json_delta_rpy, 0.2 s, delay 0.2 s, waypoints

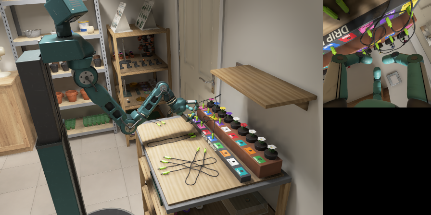R 630 34 154, 87 11 -48, 34 57 75, 26, tips 0 -21 136, 19 11 136, -19 11 137. Base. Camera 115 -1185 808, 23 87 -43, 96 -28 -5

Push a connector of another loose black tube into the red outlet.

{"arm": {"position": {"x": -18.6, "y": -7.0, "z": -17.5}, "rotation": {"roll": -18.4, "pitch": 15.5, "yaw": 15.4}, "thumb": {"thumb_x": 0.0, "thumb_y": 0.0, "thumb_z": -0.1}, "index": {"index_x": 0.5, "index_y": 0.1, "index_z": 0.2}, "middle": {"middle_x": -0.3, "middle_y": -0.2, "middle_z": 0.0}}, "base": {"forward": 0.3, "left": 0.0, "turn_left": 0.0}}
